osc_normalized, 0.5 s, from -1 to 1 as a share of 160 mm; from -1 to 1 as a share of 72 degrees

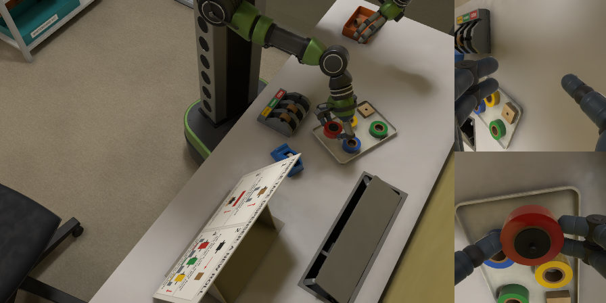R 485 -80 53, 3 -4 -100, -99 16 -4, 46, tips 0 -31 131, 12 31 132, -12 32 133. L 312 204 134, -15 -67 -73, -18 74 -64, 61, tips 0 40 145, 12 -38 146, -12 -39 147. Base. Camera 888 -790 1127, -42 33 -85, 61 79 0

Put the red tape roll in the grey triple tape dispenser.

[-0.039, -0.185, 0.214, -0.338, -0.259, 0.206, 0.51, 0.000, 0.000, 0.000, 0.000, 0.000, 0.000, 0.000, 0.000, 0.000, 0.242, -0.333, 0.167, -0.173, -0.066, 0.058, 0.03, 0.000, 0.000, 0.000, 0.000, 0.000, 0.000, 0.000, 0.000, 0.000, 0.000, 0.000, 0.000]
